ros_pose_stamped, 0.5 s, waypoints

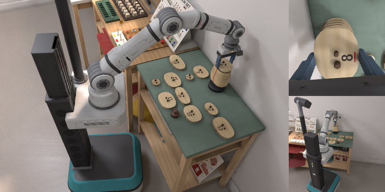R 723 143 184, 0 0 -100, -96 -29 0, 77. Base. Camera 183 -897 1156, 6 65 -76, 100 -8 1
pose: {position: {x: 0.7228, y: 0.1433, z: 0.1845}, orientation: {x: 0.804, y: -0.595, z: 0.000, w: 0.001}}
gripper: {position: 0.0770}
base: {forward: 0.0000, left: 0.0000, turn_left: 0.000}

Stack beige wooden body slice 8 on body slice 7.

pose: {position: {x: 0.7224, y: 0.1437, z: 0.1738}, orientation: {x: 0.804, y: -0.595, z: 0.001, w: 0.001}}
gripper: {position: 0.0661}
